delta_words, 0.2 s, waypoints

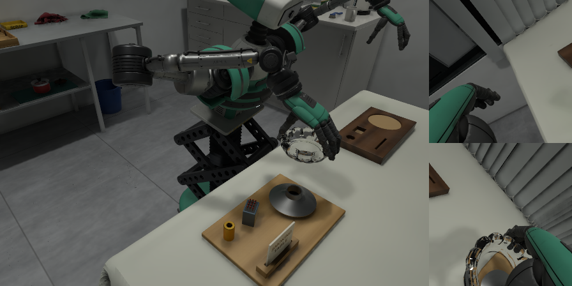R 223 413 602, 1 100 0, 89 -1 -45, 96, tips 15 -17 120, 21 114 119, 4 108 125, -13 110 120, -28 103 103. L 662 349 1191, 0 100 0, -79 -1 62, 96, tips 15 12 123, 21 -106 124, 4 -106 125, -13 -107 122, -28 -104 102. Base. Camera 1448, 0 57 82, 100 -1 0

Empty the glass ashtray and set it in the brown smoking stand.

R up 2 away 1 tipaway 0t496517503i499486505m501492501r503488503l500501500 L right 0 B500500500
